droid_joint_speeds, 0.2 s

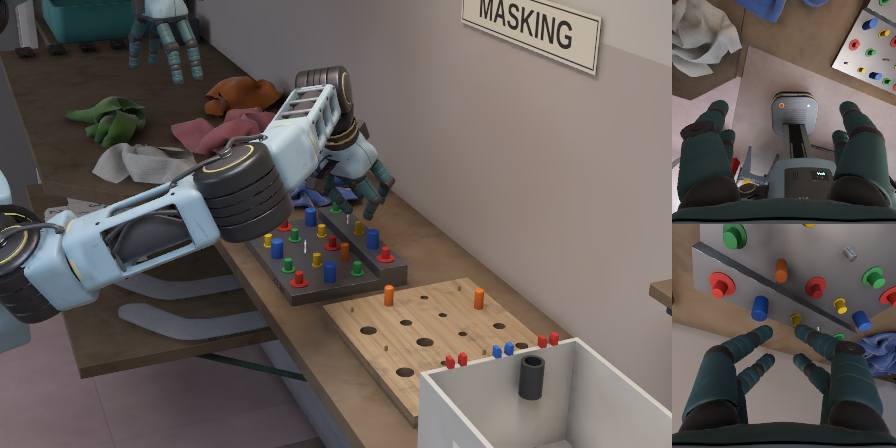R joints 121 44 -110 83 -80 71 116, 618 -230 99, 44 9 -90, -20 98 0, 22, tips 18 -19 131, 19 19 131, -19 18 131, -19 -19 131. L joints 148 5 -134 50 -27 107 -59, 486 103 271, 0 0 -100, 0 -100 0, 112, tips 19 66 131, 19 -66 131, -19 -66 131, -19 66 131. Torso joints 472. Base. Camera -342 -1242 667, 61 68 -40, 75 -67 0

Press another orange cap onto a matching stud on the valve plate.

[0.18, 0.70, -0.05, 0.45, -0.17, 0.17, 0.03, 0.80, 0.000, 0.000, 0.000, 0.000, 0.000, 0.000, 0.000, 0.000, 0.000, 0.000, 0.000, 0.000, 0.00, 0.00, 0.00, -0.01, 0.00, 0.00, 0.00, 0.00, 0.000, 0.000, 0.000, 0.000, 0.000, 0.000, 0.000, 0.000, 0.000, 0.000, 0.000, 0.000, 0.000, 0.000, 0.000, 0.00]
